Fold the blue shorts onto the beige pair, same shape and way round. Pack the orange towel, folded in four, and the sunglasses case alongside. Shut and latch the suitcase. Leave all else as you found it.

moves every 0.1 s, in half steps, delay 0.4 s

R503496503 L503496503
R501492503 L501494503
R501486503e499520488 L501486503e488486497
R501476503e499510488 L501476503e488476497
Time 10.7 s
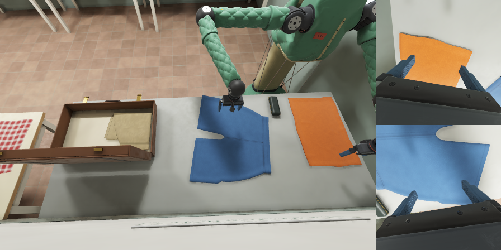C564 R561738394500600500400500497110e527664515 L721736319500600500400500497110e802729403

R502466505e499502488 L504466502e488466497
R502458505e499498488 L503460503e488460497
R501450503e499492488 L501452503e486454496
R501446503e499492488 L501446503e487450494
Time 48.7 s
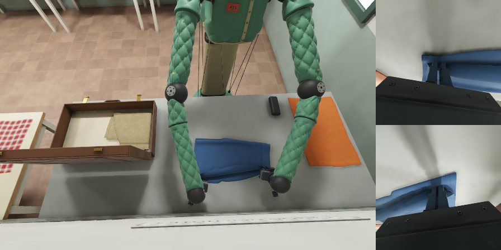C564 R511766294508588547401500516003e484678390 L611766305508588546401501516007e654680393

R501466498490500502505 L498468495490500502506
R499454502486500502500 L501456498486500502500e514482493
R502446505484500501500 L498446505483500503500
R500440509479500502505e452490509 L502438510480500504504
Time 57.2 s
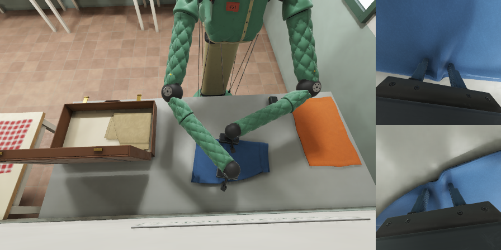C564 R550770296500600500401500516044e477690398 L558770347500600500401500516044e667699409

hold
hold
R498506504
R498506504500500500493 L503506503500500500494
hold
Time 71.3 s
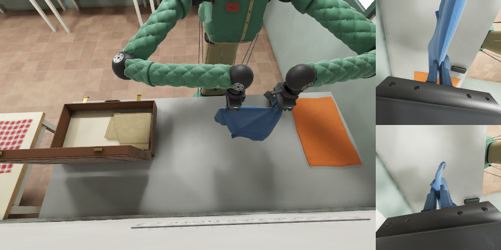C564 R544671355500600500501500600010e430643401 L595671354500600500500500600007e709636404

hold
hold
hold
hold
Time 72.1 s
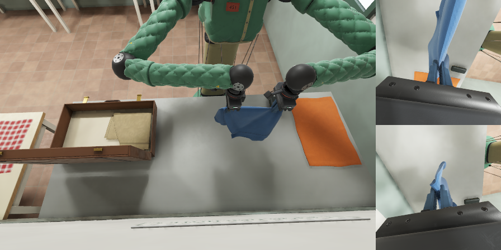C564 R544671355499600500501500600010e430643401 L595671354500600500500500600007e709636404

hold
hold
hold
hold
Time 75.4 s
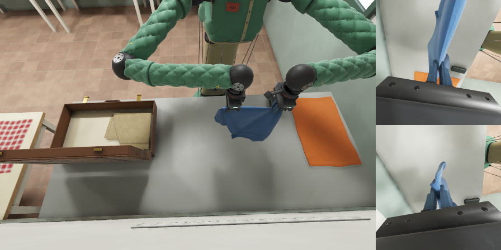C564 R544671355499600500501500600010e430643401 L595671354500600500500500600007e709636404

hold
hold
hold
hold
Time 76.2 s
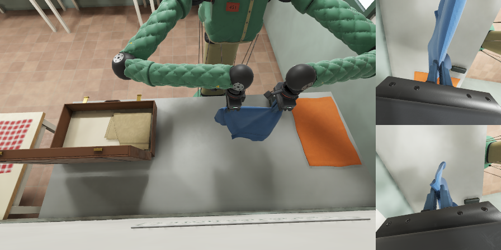C564 R544671355499600500501500600010e430643401 L595671354500600500500500600007e709636404

hold
hold
R499498502
R497508503 L498506504
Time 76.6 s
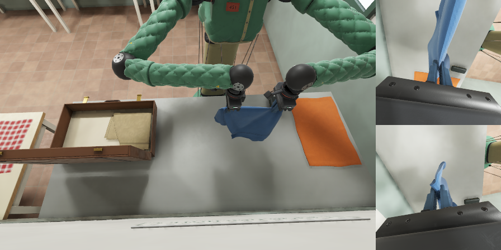C564 R544671355500600500501500600010e430643401 L595671354500600500500500600007e709636404

R495520502 L494518504
R489534499500498500500 L489534504
R483544499 L485544504501498498500
R477552498500498500500 L479550503499496497500
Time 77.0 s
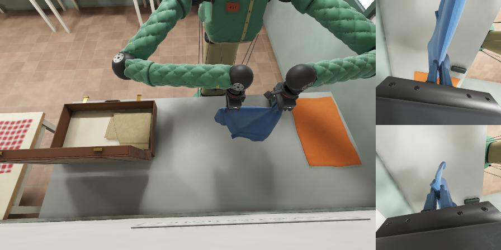C564 R543672355499600500501500600010e429643401 L595672354500600500500500600007e709636404

R470554497500496500500 L472552505498496499500e477524487
R467546500498496499500 L468546507500496500500e474522486
R462540502498496499500 L464538508500496500500e468526483
R454534503500496500500 L456534509500496500500
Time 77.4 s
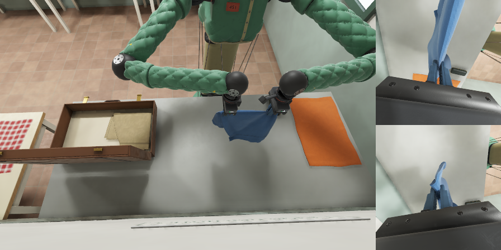C564 R540682354499600500499500600010e426648405 L591682355501600500499500600007e706641403

R447528505500496500500 L449528510498496499500
R441526504500496500500 L442526511500496500500
R438524505500496500500e465500534 L437526513499496502500
R438524505500494500500e464498536 L436524515499496502500
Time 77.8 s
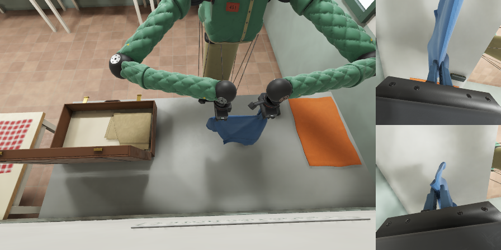C564 R531692354500600500496500600010e420651411 L583692356501600501496499600007e700646400

R442524507500494500500e469502534 L442524517500494500500
R449528510500496500500e474508532 L450528519
R456530511500496500500e479506528 L456530520500496500500
R460534515499496502500 L460534526500496500500
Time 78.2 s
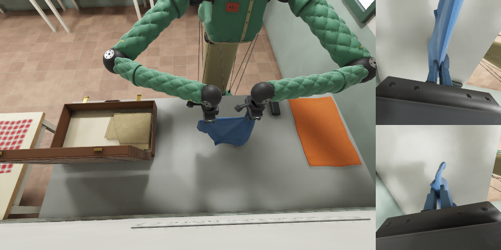C564 R518699354500600500492500600010e410651420 L569698358500600500493500600007e690651395

R464536521499496502500 L464536530497496501500
R468536527500496500500 L467536533497496501500
R468536532 L467538540500496500500
R469540534500496500500 L468540542500496500500
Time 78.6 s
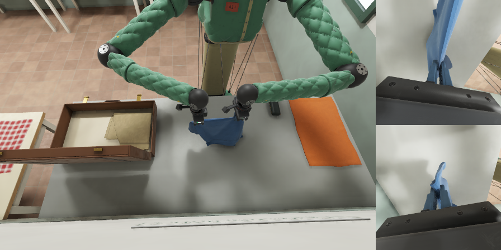C564 R507706356500600500489500599010e403651429 L558706362501600501489499599007e681656392

R470540537 L469540543500496500500
R472542538500496500500 L472540542
R474540537500496500500 L474542543500496500500
R474540537500496500500 L475542541
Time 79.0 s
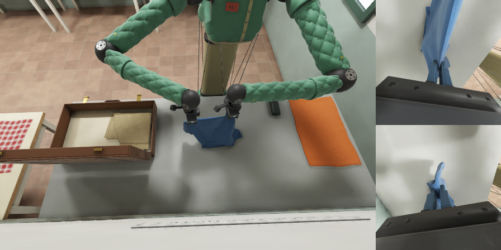C564 R499716362500600500486500599010e398653437 L550716370501600500486500599007e674663392

R474540537 L475540541500496500500
R474538537500498500500e487498525 L476540542
R477538536499496502500 L476540544499498502500
R480536535 L479536541499496502500
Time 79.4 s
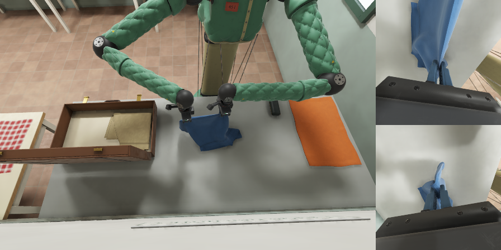C564 R493726370500600500483500599010e393654446 L544725379501600500484500599007e669670393

R483532532500498500500 L483532536e479522503
R488522525500498500500 L489524530500498500500
R492514518 L494514519
R498506510 L498506510
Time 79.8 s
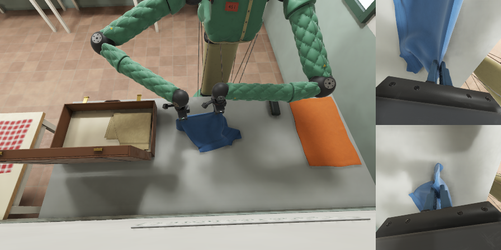C564 R487735378500600500481500598010e389654453 L538735388500600500481500598007e664677394

hold
hold
hold
hold
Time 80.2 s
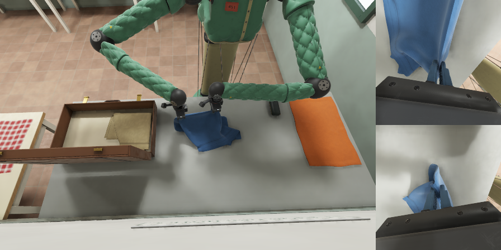C564 R485739382500600500480500598010e388654456 L536739392500600500480500598007e662680395

hold
L504498502
hold
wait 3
L503496503
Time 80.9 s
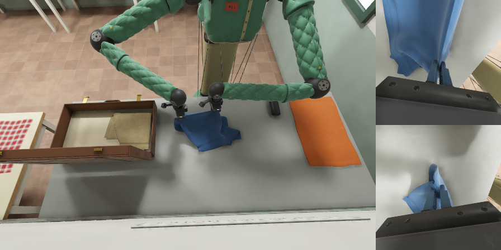C564 R485739382500600500480500598010e388654456 L536739392500600500480500598007e662680395

R500500504 L502498505
R496504509 L499504508
R493512515 L493514515
R490520522500498500500 L488522521
R486528526 L486528526
R484532530 L484530530
R484532535 L482532534
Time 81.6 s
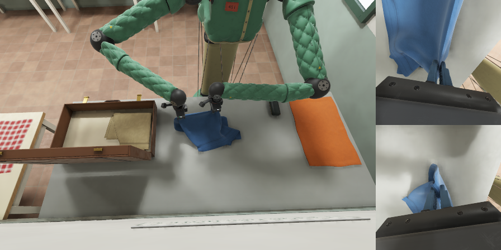C564 R485740382500600500480500598010e387654457 L536740393500600500480500598007e661681395

R484532535502500501500 L484534535
R484532535 L483534536
R483532536 L483532536502498501500
R484530535 L484530535
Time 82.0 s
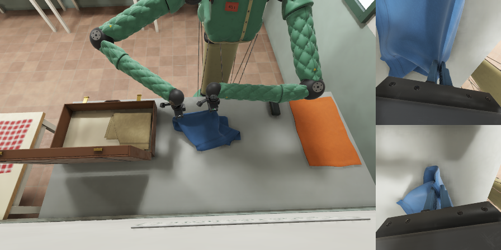C564 R481747388500600500479500598010e385654462 L532747399500600500480500598007e657686397

R487528534 L488528536
R490522531 L491522529
R492514523 L493514521
R496508514500500500535 L496508514499502502538
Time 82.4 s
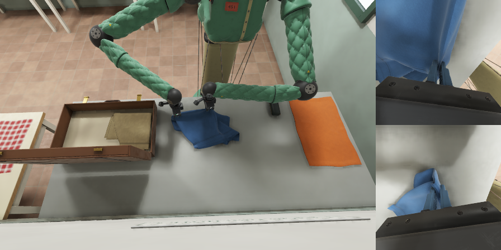C564 R477755395500600501479499598010e383655467 L528755406500600501479500598007e653692400

hold
L503498503500500500500
hold
hold
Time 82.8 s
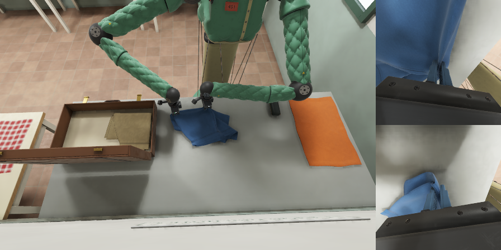C564 R475760401500600500479500598010e382655470 L526760411500600500479500598007e651695402

hold
hold
hold
hold
hold
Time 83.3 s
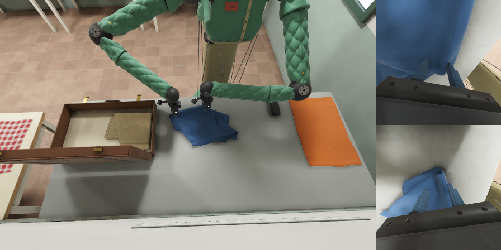C564 R475760401500600501479499598045e382655470 L526760412500600500480500598045e651696402

R501484503 L501486503
R501470503e497486497 L499470502e492484488
R503452503e494478499 L499452502
R504438502 L502438501
R502432501 L502432501
R503434503498500499500 L503436503500498500500
R504440502498494499500 L504440500500492500500
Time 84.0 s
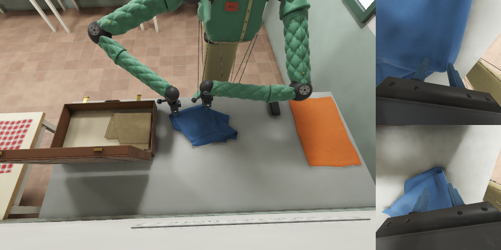C564 R475755401500600500479499598045e381651471 L525755412500600500480500598045e651693400

R505446498500488500500 L508446497500488500500
R507448494502486501500 L516450494500486500500
R509450491500484500500 L524450491500486500500
R510450487500484500500 L529452489500486500500
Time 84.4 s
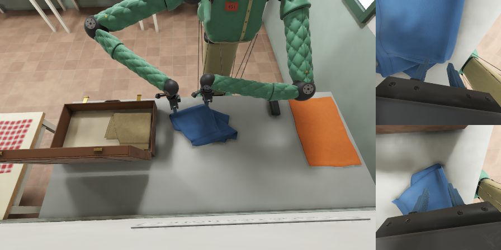C564 R475741401500600499478501597045e379646473 L526741411500600500477500597045e651688397

R513452486500486500500 L537452486500484500500
R515452482500486500500 L545452483500484500500
R514454478500486500500e508496473 L550454481500486500500
R518456475500486500500e510496467 L556458477498486499500e547472499
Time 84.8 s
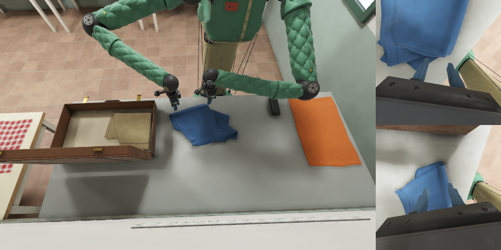C564 R476730399500600500466500594045e379643473 L530730409500600500467500594045e655685396

R517460473499484502500 L562462475500486500500
R518464471499484502500 L565462473500486500500
R522464466500486500500 L573464470500484500500
R523468464500486500500 L578468468500484500500
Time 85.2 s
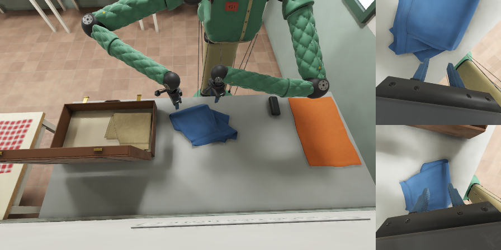C564 R479720394501600500457500590045e380642468 L541721404500600500456500590045e666680396

R524472462500486500500 L584474466501486498500
R525476461500486500500 L589478464501486498500
R526480457500484500500 L594480462500486500500
R524484456499486502500 L592486463500486500500
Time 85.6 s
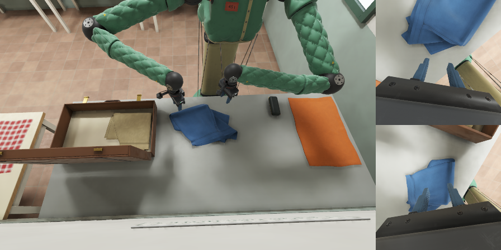C564 R484713386500600500446500584045e383643461 L556713397499600500446500584045e681675400

R524490462500488500500 L581490467500488500500e565472532
R517494473500492500500 L564492474500490500500e549480527
R510494483500494500500 L542494484498494499500e529490518
R506496492 L521498492
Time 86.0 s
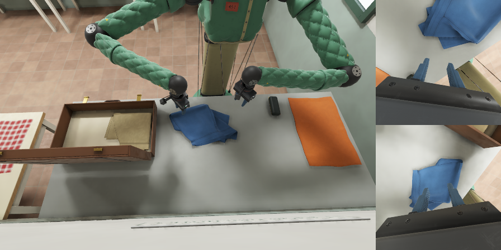C564 R489709376500600500437500578045e388645451 L576710389500600500437500578045e699670408

L509498500
hold
hold
hold
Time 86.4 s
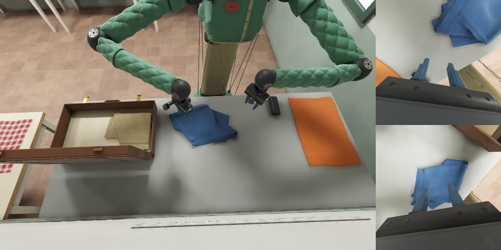C564 R491709371500600501433500575045e390646447 L586709384500600500434500575045e708666412

hold
hold
R503496503
hold
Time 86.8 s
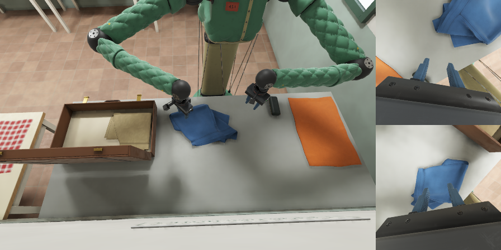C564 R491709371500600500433500575045e390646447 L586709384500600500434500575045e708666413

hold
R504498502
hold
R505502498499502502500
R510510492497506501500
R518524484498510499500
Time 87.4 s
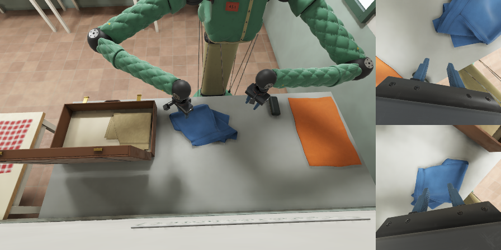C564 R491709371500600500433500575045e390646447 L586709384500600500434500575045e708666412

R525540474500516500500
R532554468500520500503e535534457
R533560467500522500500e540536455 L502498501
R531562466500524500500e541542459
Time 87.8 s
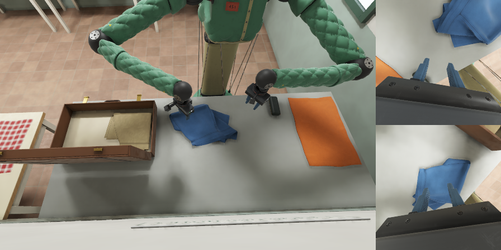C564 R493712369500600499437501577045e392649445 L586709384500600499434500575045e708666412

R529566469500524500500e541546464
R527568475497524501500e538544469
R523568479497524501500e536542475
R516568483497524501500e533542480
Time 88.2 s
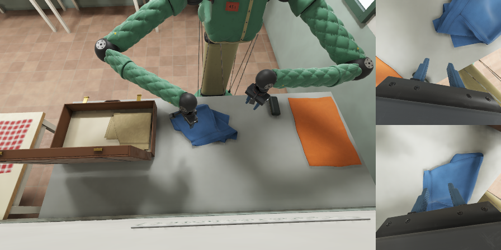C564 R500726361500600501451500587048e399656436 L586709384500600500434500575045e708666412

R515570487498524499500e532542484
R510570492498522499503
R506572496498518499500
R504570500500512500500
